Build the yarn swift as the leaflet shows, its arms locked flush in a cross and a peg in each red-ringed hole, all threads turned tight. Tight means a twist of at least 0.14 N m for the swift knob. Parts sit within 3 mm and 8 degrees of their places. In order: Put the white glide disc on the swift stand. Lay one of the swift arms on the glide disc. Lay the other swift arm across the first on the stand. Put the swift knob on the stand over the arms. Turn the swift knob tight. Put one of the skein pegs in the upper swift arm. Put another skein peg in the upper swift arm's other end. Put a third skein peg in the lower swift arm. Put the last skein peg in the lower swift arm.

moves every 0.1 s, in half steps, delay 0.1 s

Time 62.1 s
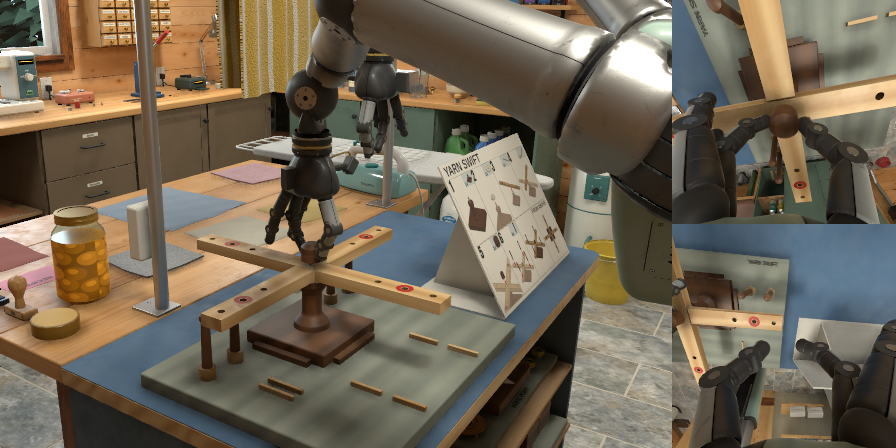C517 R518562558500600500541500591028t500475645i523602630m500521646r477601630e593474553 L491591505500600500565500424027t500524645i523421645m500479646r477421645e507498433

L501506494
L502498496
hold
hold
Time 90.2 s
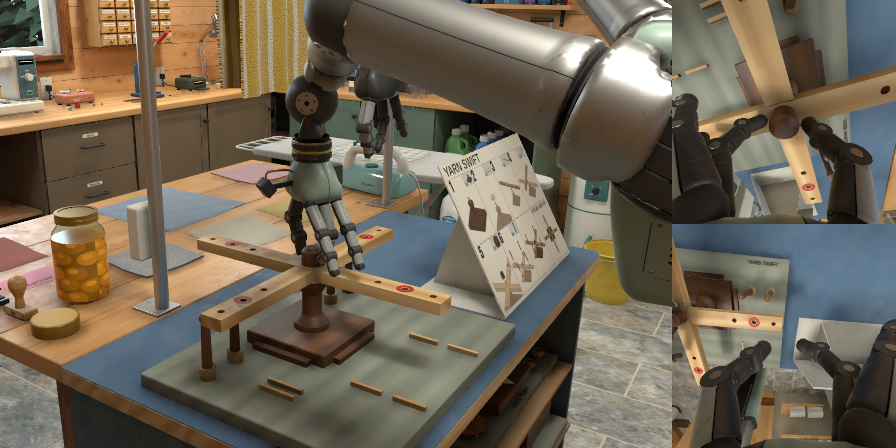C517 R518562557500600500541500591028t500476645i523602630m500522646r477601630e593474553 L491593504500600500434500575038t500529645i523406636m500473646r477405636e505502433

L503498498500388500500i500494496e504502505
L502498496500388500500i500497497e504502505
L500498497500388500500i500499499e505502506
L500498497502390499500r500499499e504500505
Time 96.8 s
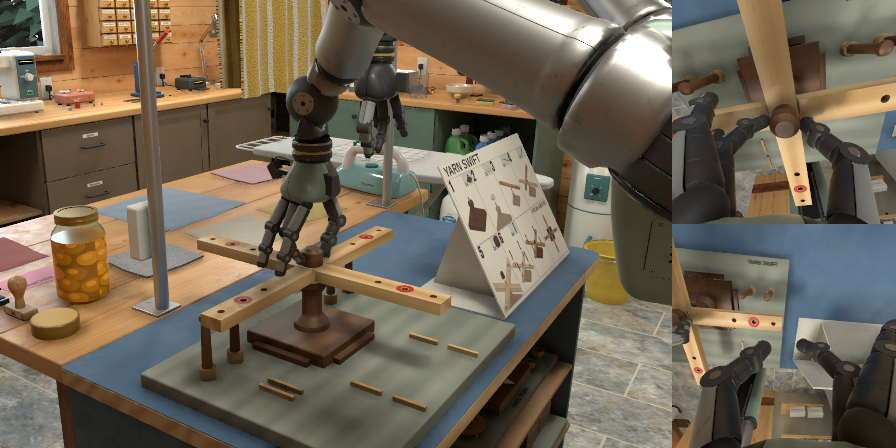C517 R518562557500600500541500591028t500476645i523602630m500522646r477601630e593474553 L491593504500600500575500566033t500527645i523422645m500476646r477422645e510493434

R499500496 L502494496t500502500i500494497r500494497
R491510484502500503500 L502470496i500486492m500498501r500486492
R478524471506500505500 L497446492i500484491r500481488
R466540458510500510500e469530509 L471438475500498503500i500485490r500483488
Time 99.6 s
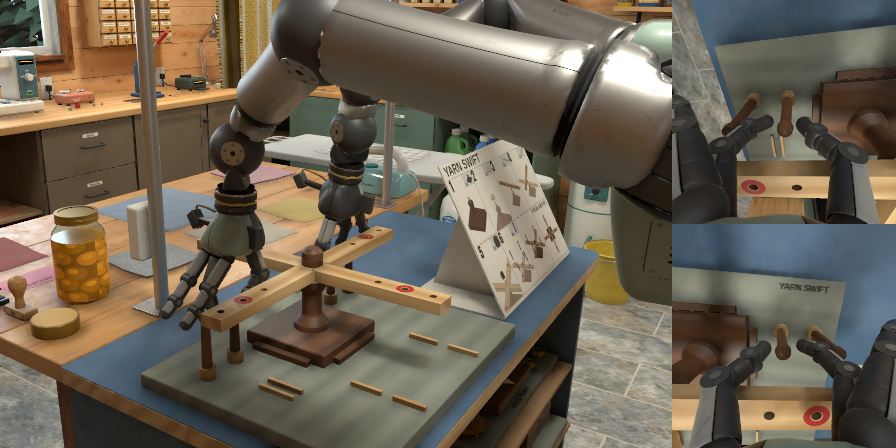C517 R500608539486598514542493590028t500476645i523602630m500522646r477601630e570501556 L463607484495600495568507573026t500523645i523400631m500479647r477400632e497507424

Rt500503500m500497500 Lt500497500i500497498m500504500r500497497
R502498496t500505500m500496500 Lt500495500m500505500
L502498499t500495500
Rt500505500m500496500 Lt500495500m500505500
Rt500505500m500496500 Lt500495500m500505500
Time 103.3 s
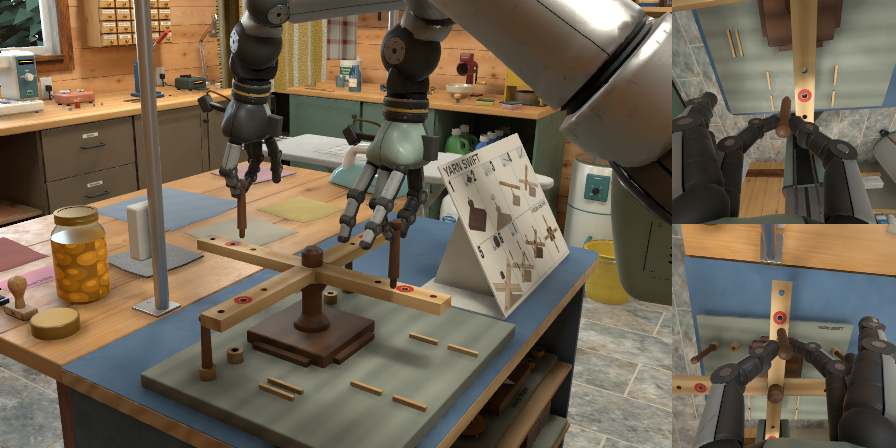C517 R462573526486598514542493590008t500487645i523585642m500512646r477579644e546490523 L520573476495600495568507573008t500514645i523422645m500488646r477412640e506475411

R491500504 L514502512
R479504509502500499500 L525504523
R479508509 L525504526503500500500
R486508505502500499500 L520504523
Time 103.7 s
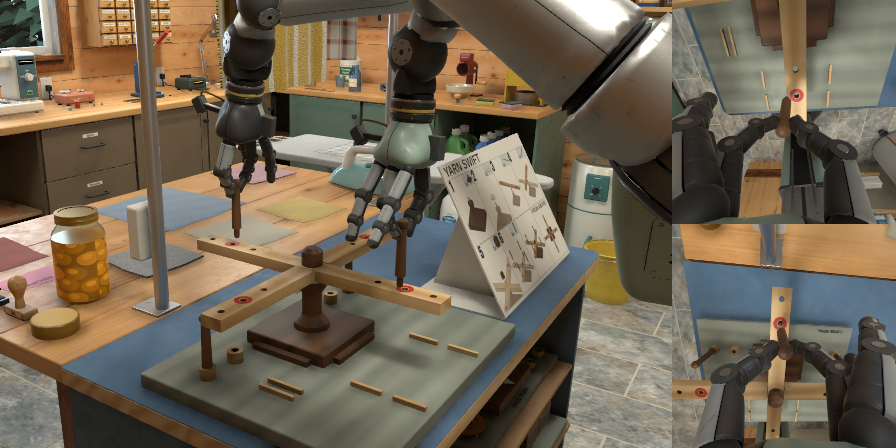C517 R459574527487598515542492590008t500487645i523585642m500512646r477579644e544492520 L523574480495600496568507573008t500514645i523422645m500488646r477412640e507475415

R494506502 L514506512
R500504500 L508506504
R503502498 L504504499
hold
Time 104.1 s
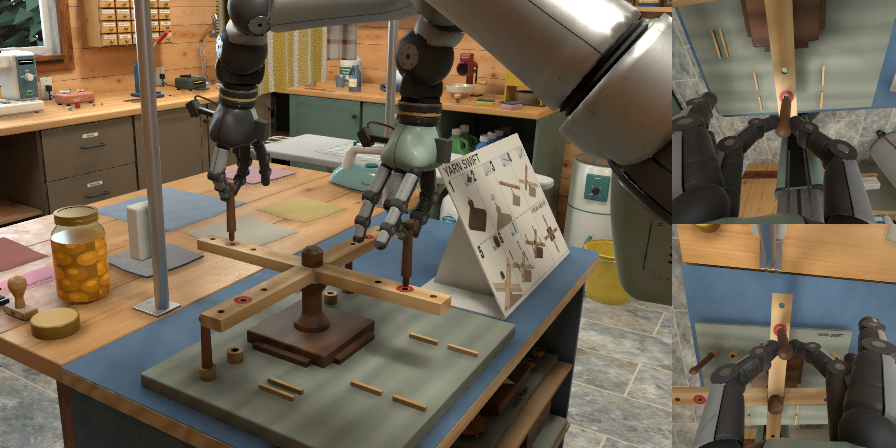C517 R457575529487598515542492590008t500487645i523585642m500512646r477579644e542495517 L525575482495600496568506573008t500514645i523422645m500488646r477412640e508477418

hold
hold
R505500496 L500500497
R506502495
R505504496 L500502497
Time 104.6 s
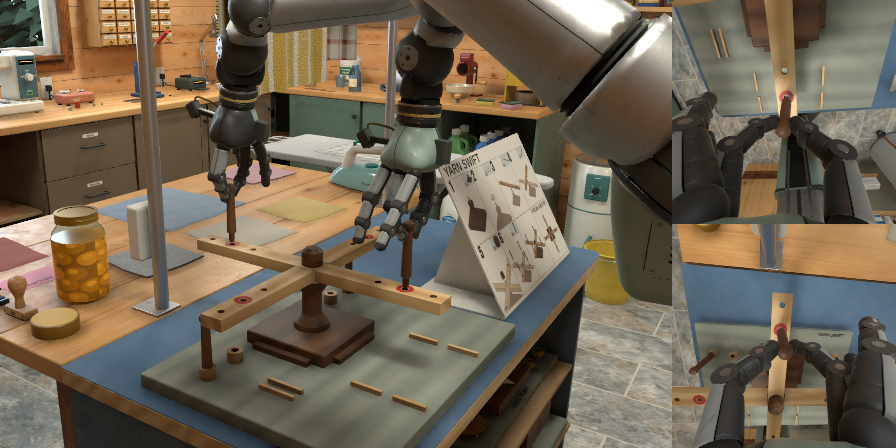C517 R458576528487598515542492590008t500487645i523585642m500512646r477579644e542495517 L525575482495600497568506573008t500514645i523422645m500488646r477412640e508477418

R503506498 L500504497
R504508499 L500508497
R504508499 L502508499
L503504498
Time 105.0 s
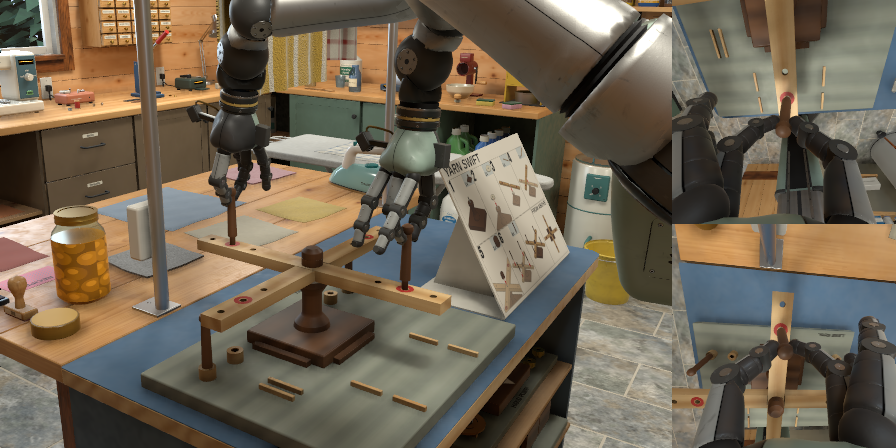C517 R458577528487598515542492590008t500487645i523585642m500512646r477579644e542495518 L525577482495600497568506573008t500514645i523422645m500488646r477412640e508477418

R503500498 L503500498
hold
hold
R503506498 L502506499
R503512498 L502512499
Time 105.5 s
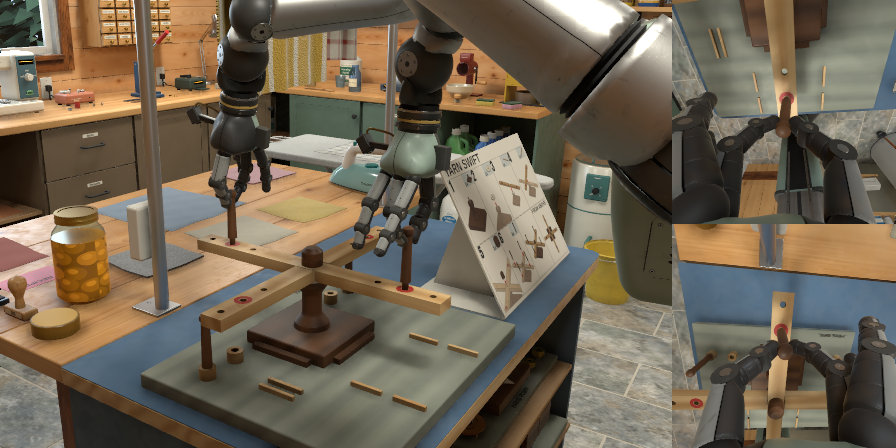C517 R458578528487598515542492590008t500487645i523585642m500512646r477579644e542496518 L525577482495600497568506573008t500514645i523422645m500488646r477412640e508478418

R503514498 L502514499
R503508498 L502510499
R504504499
hold
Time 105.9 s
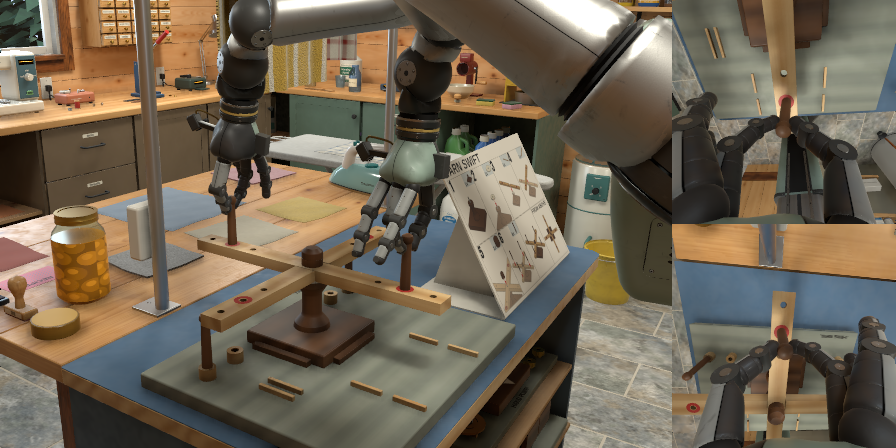C517 R458581528487598515542492590008t500487645i523585642m500512646r477579644e541497519 L525580482495600496568506573008t500514645i523422645m500488646r477412640e507479419

hold
hold
R503500498t500506498m500491497 L500500497t500494497m500510496
Rt500502499m500497499 Lt500498499m500503499
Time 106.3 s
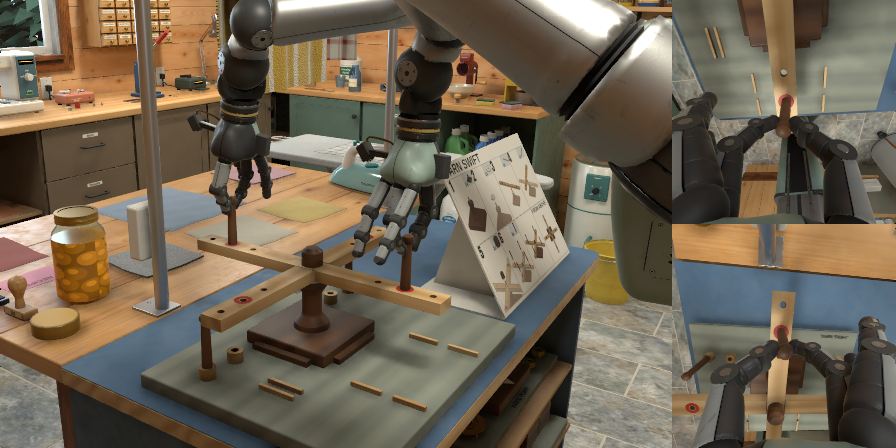C517 R458581528487598515542492590008t500487645i523585642m500512646r477579644e541497519 L525580482495600497568506573008t500514645i523422645m500488646r477412640e507480419

R503500498t500499500m500501500 Lt500501500m500499500
L503500498
Rt500499500m500501500 Lt500501500m500499500
Rt500499500 Lt500501500
Rt500497500m500503500 L502500499t500503500m500497500
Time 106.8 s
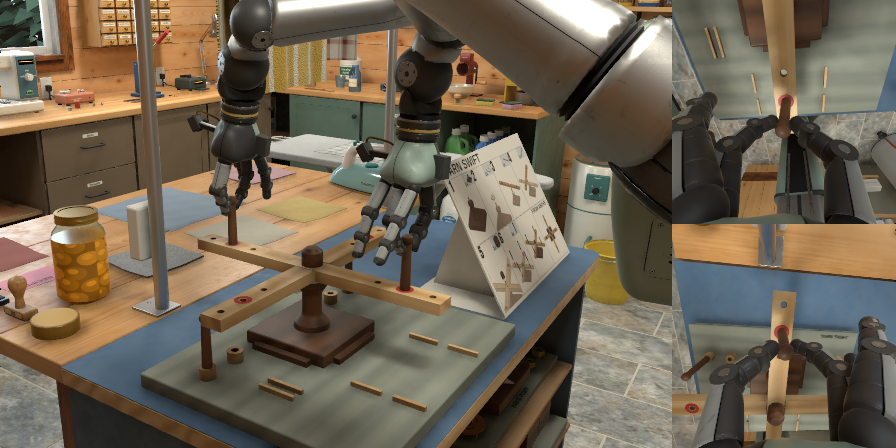C517 R458581528487598515542492590011t500485645i523585642m500515646r477579644e541497519 L525580482495600497568506573011t500515645i523422645m500486647r477412640e507480419

Rt500492500i500506496m500507500r500508496 Lt500508500i500492496m500493500r500495497
R503498498t500492500i500509494m500507500r500513493 Lt500508500i500486492m500492500r500494496
Ri500513491r500514492 L502500499i500486492r500489491
Ri500512491r500513491 Li500487491r500491493
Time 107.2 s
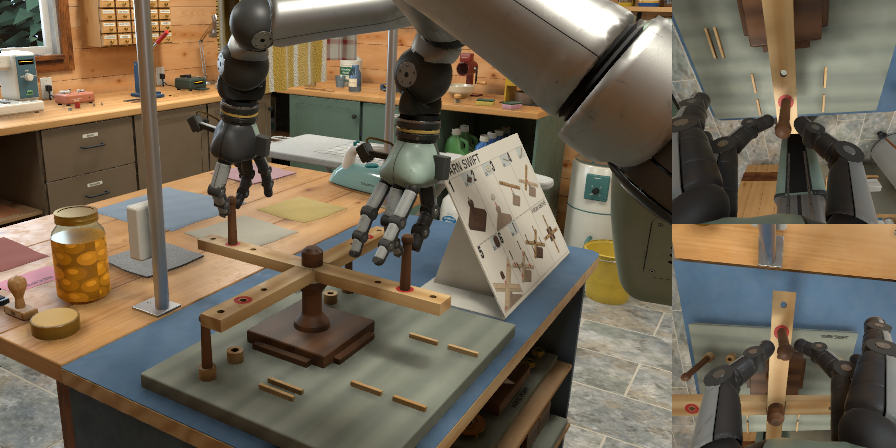C517 R458581528487598515542492590023t500479645i523591639m500520646r477587640e541497519 L525581482495600497568506573024t500522645i523413640m500480647r477408638e507480419

Ri500507494r500511492 Li500490493r500491493
Ri500505495 L503498498i500492494
Ri500503497r500505496 Lr500497497
R503488498r500504497 L503484498i500496497r500498498
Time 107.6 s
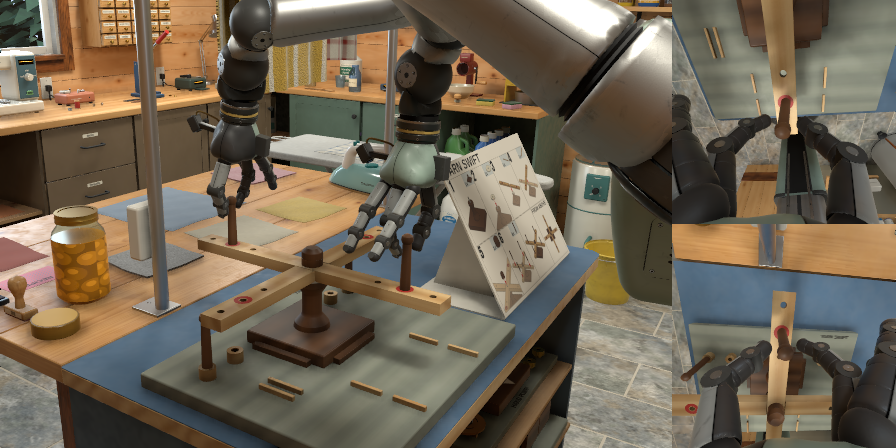C517 R458581528487598515542492590027t500477645i523600631m500522647r477599632e541497519 L525581482495600497568506573028t500524645i523402632m500478647r477399631e507480419

R503466498 L502458499i500496497
R514450502499500498500i500501499 L481448495i500497498r500496497
R536442511498500497500 L446454488
R557460525498500494500 L415476484r500498498
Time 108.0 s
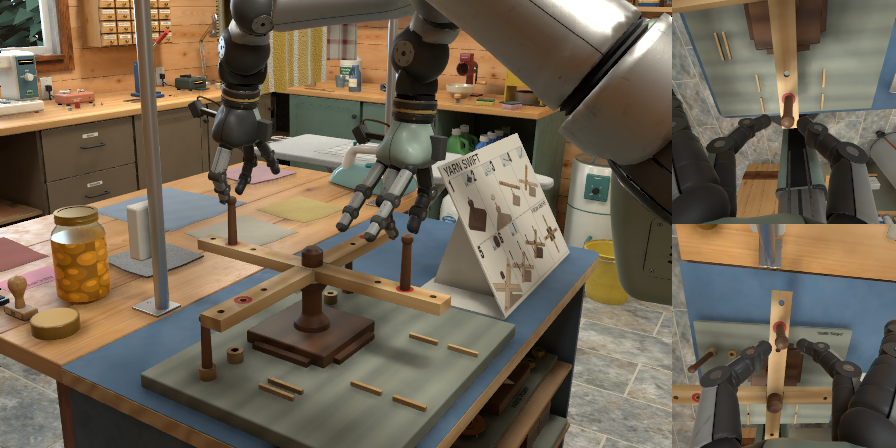C517 R461572529488598514542492590027t500477645i523602629m500522647r477603629e544492520 L520572481495600497568506573028t500524645i523397629m500478647r477398630e508475415

R575492536497500492500 L395500484
R587518542496500491500 L387516483e483512481
R590524542496500491500 L388520485
R593520542496500491500 L388518485
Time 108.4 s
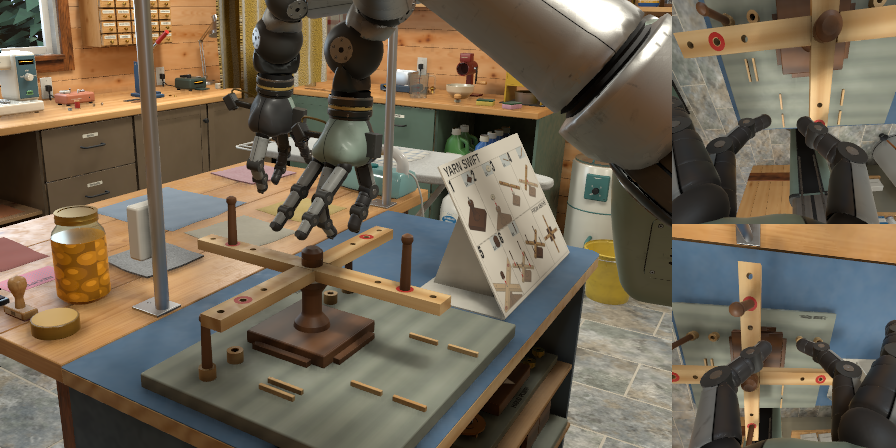C517 R475573536493599512542492591027t500477645i523602629m500522647r477603629e552488532 L499573478496600496568506573028t500524645i523397629m500478647r477398629e505476410

R592520541496500491500e555496559 L388520482
R589524538496500491500 L389520479
R588528539494500489500 L389522479498500501500
R577538535496500491500 L397532483
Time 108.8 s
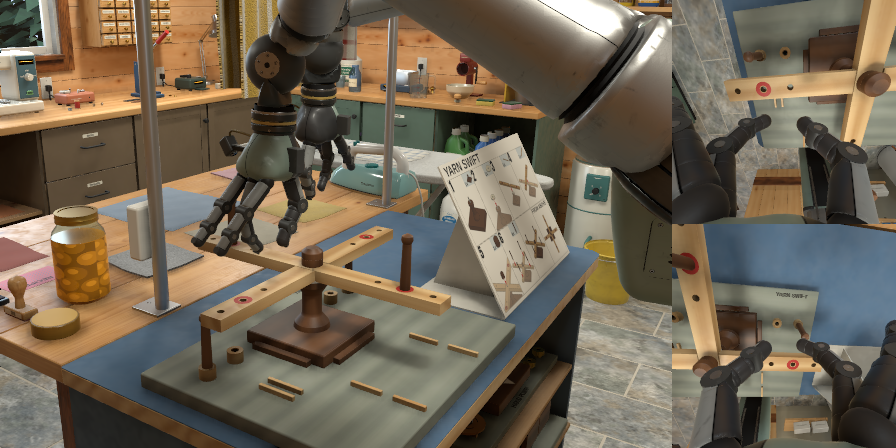C517 R497579547500600508541493591027t500477645i523602629m500522647r477603629e569488549 L471579474496600496568506573028t500524645i523397629m500478647r477398629e500482410

R563550530 L410550488
R547552519499500498500 L429556489e477562520
R530542510 L456548491e481556515
R515526503 L478532491
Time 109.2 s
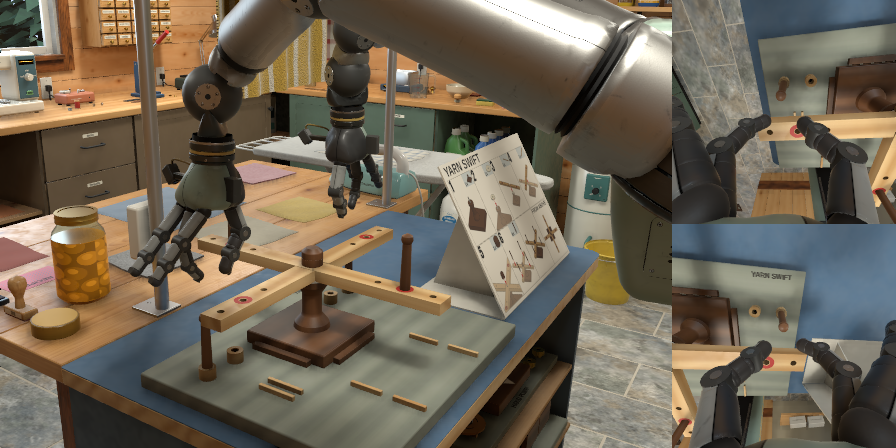C517 R507589552502600506541493591027t500477645i523602629m500522647r477603629e575491556 L456589472496600495569507573028t500524645i523397629m500478647r477398629e497491413

R509508498 L494512495
hold
hold
L503500498
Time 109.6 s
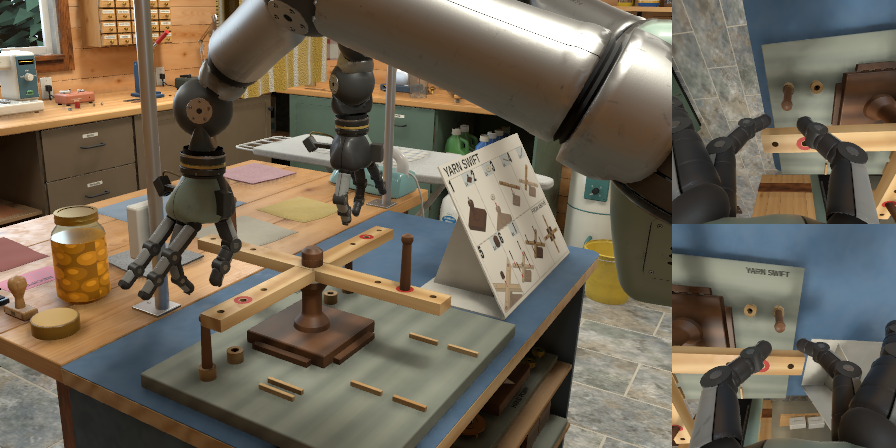C517 R509591552502600507541493591027t500477645i523602629m500522647r477603629e577493557 L454591472495600495568507573028t500524645i523397629m500478647r477398629e496494414

R499500498
hold
hold
hold
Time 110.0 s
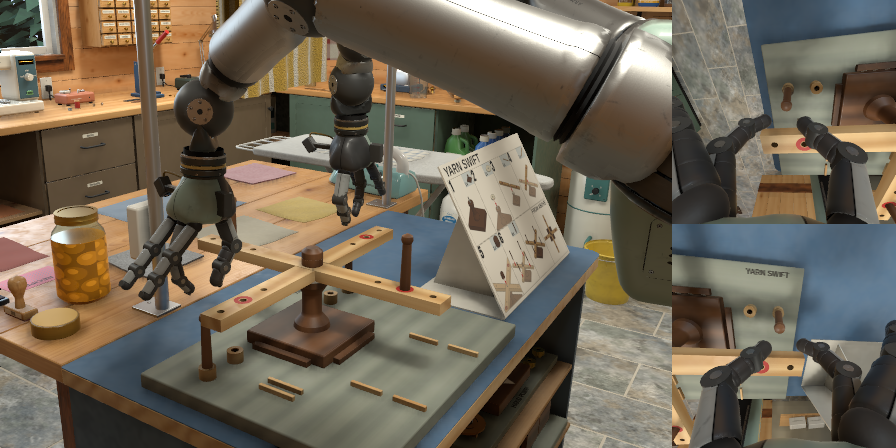C517 R509592552503600507541493591027t500477645i523602629m500522647r477603629e576494557 L454592472495600495568507573028t500524645i523397629m500478647r477398629e496495414

R500516497 L504518492
R498538497 L504540492
R498552497 L504552495
R499554498 L500554497
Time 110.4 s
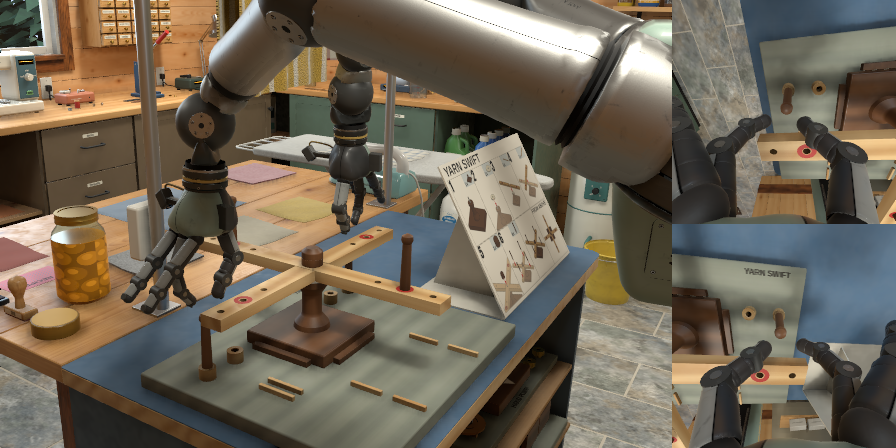C517 R508597552503600507541493591027t500477645i523602629m500522647r477603629e575496557 L454597471495600495568507573028t500524645i523397629m500478647r477398629e495497413

R500548497500500500500 L502550499e488550507
R502540496 L503540498
R502522496 L504522495
hold
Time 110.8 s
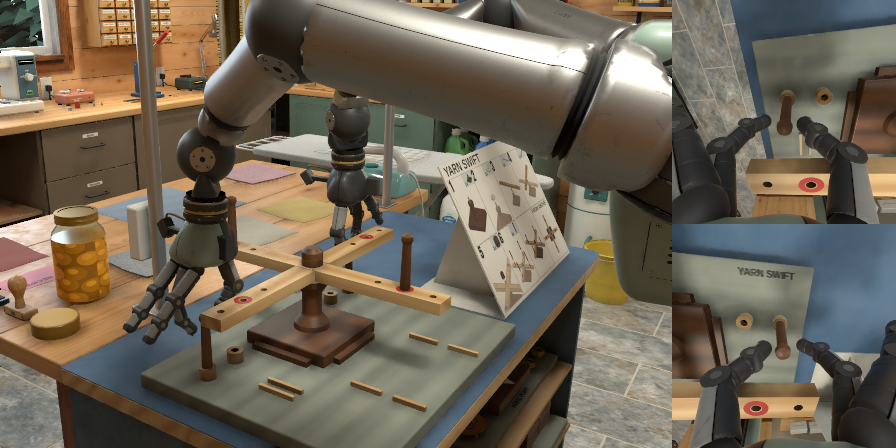C517 R508608552503600506541493591027t500477645i523602629m500522647r477602629e572501558 L454608471495600495568507573028t500524645i523397629m500478647r477398629e493505414

L502498496
hold
hold
hold
R499498498
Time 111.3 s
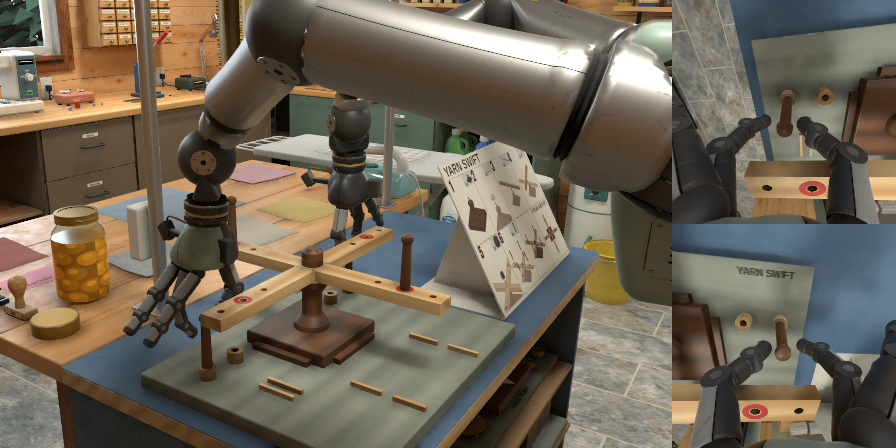C517 R508608552503600506541493591027t500477645i523602629m500522647r477602629e572502558 L454608471495600495568507573028t500524645i523397629m500478647r477398629e492506414

L502496496
hold
R502498496
hold
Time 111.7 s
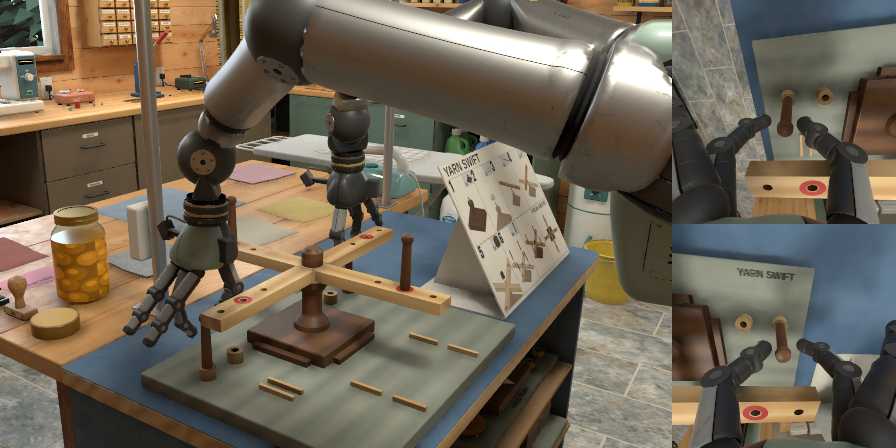C517 R508608552503600506541493591027t500477645i523602629m500522647r477602629e572502558 L454608471495600495568507573028t500524645i523397629m500478647r477398629e492505414

hold
R502498496t500503500m500497500 L500498500t500496500m500504500
R504498495t500505500m500495500 Lt500494500m500506500
hold
Rt500505500m500495500 Lt500494500m500506500
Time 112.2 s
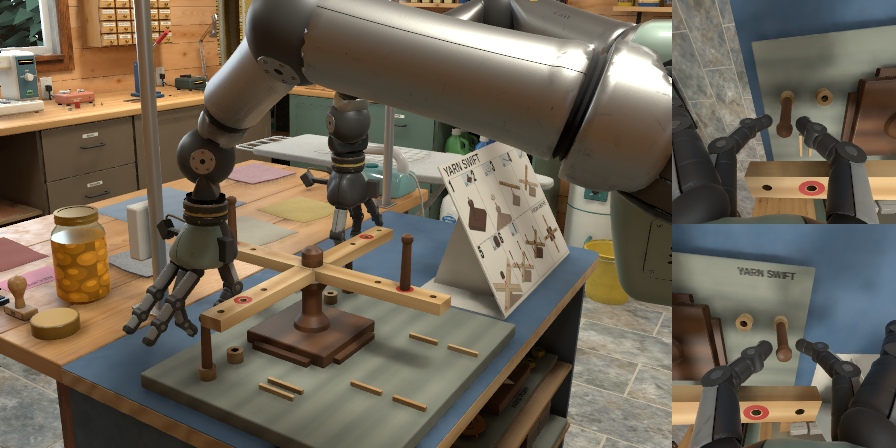C517 R508608552503600506541493591024t500478645i523602629m500520647r477602629e572502558 L454607472495600495568507573024t500522645i523397629m500480647r477398629e493505414

Rt500505500m500495500 Lt500494500m500506500
Rt500505500m500495500 Lt500495500m500506500
Rt500505500m500495500 Lt500495500m500506500
R500494497t500505500m500495500 L500496497t500499499m500502499
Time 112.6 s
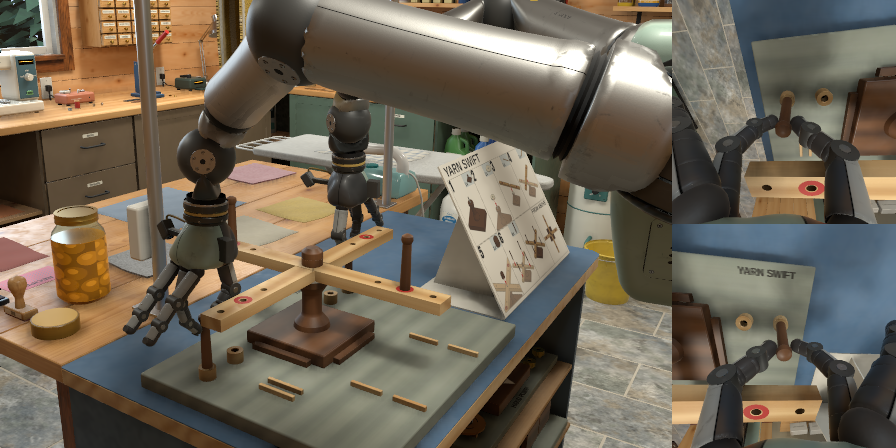C517 R508608552503600506541493591012t500484645i523602629m500514647r477602629e572502558 L454607472495600495568507573011t500515645i523397629m500487647r477398629e493505414

R500478497t500501499m500498499 L502480496t500496498i500501501m500507497r500501501
R500460497t500503498i500498502m500493497r500498502 L502462496t500493497i500504503m500511495r500506505
R503438498t500506497i500495504m500488495r500494505 L504440495t500491496i500508506m500514494
R503420498t500508496i500494505m500487494 L504422495r500506505
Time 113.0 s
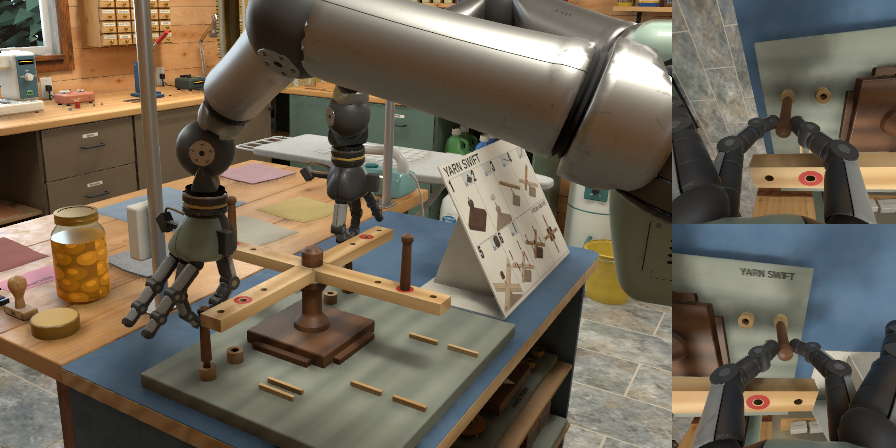C517 R508604552503600506541493591010t500485645i523602629m500513647r477602629e573500558 L454604472495600495568507573009t500515645i523398630m500488647r477399630e493503414

R503396498t500508497i500494505r500494505 L504400495i500506505r500506505
R506382495i500494505m500488495r500494505e511440479 L506386495i500507505r500506505
R521392484t500508497i500493505r500494505e521434479 L519392485r500507505
R537414472i500493505r500493505e531438481 L535412476t500492497i500507504
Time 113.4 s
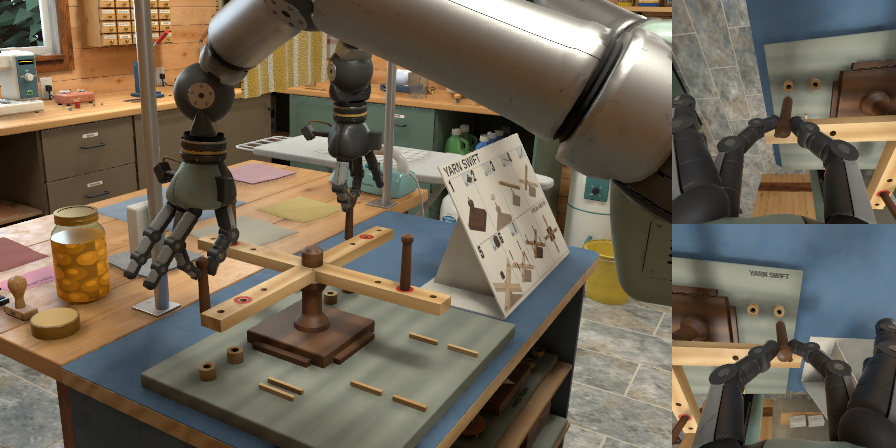C517 R508583552502600506541493591008t500486644i523596635m500511646r477596635e577489556 L455583471495600495568507573008t500514644i523406636m500488647r477406636e496491412

R546456468i500493504e530458490 L543454470i500507504
R543492467i500493504e524480499 L543490470i500507504r500504502
R527506479i500493504r500497502e510498503 L527506482i500507504r500504503
Ri500493504r500497502 L508504494i500507504r500505503
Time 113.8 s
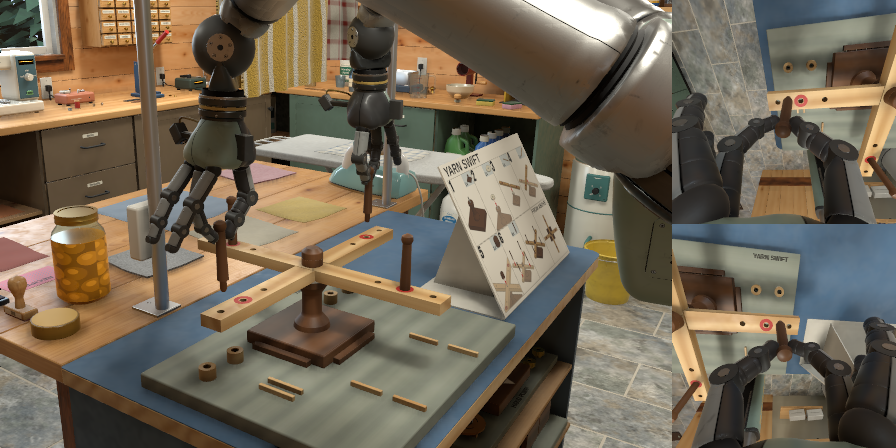C517 R517572546502600507541493591008t500486644i523587640m500512646r477589640e585480554 L463572466495600495568507573008t500514644i523415641m500488647r477412640e497483403

Ri500493504
Li500504502r500500499
Lr500500499
Li500501500r500501500
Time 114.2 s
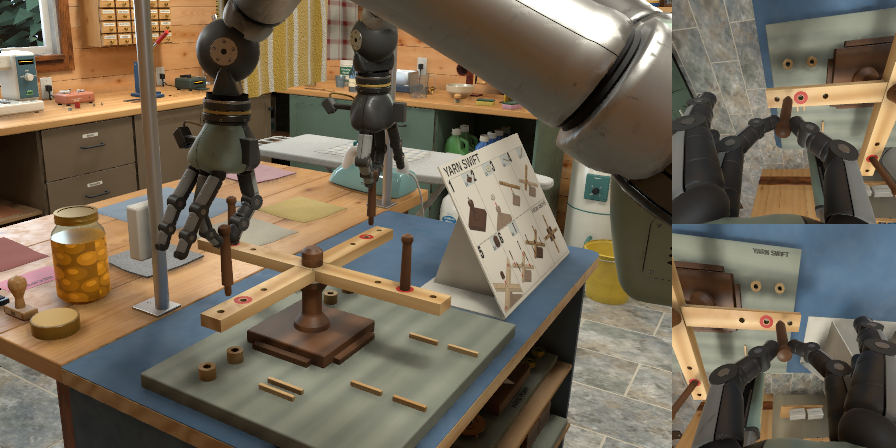C517 R517573546503600506541493591008t500486644i523580644m500512646r477586642e586480555 L463573466495600495568507573008t500514644i523421645m500488647r477416643e497483402

R504496495 L505498496i500501500r500505502
R504498495 L504498495r500506503
L502498496
hold
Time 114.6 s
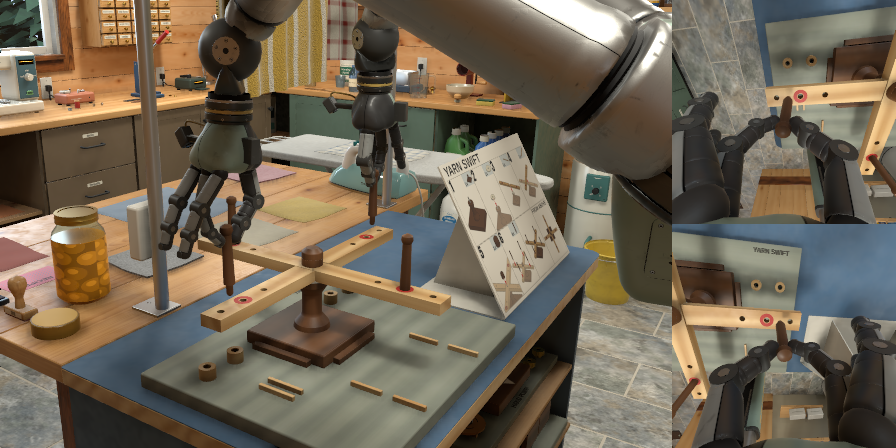C517 R518573545503600506541493591008t500486644i523579645m500512646r477586642e586480555 L464573465495600495568507573008t500514644i523423645m500488647r477420644e497483402

hold
R503498498
R500500490 L508500501
R492502476 L518504511500500503500
R487504470503500500500 L525506516e510494520
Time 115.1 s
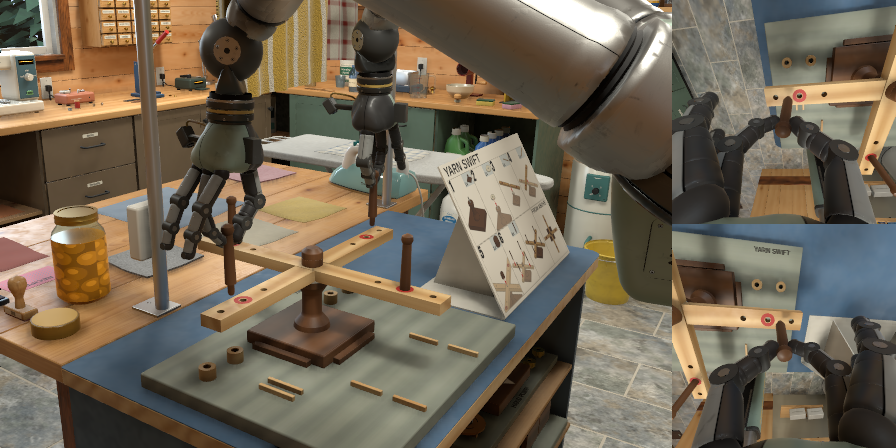C517 R517573544503600506541493591008t500486644i523579645m500512646r477586642e586480555 L465573466495600495568507573008t500514644i523423645m500488647r477422645e497483402

R489506473 L523506513e513490520
R494508479 L515506506
R497508487 L508508501
hold
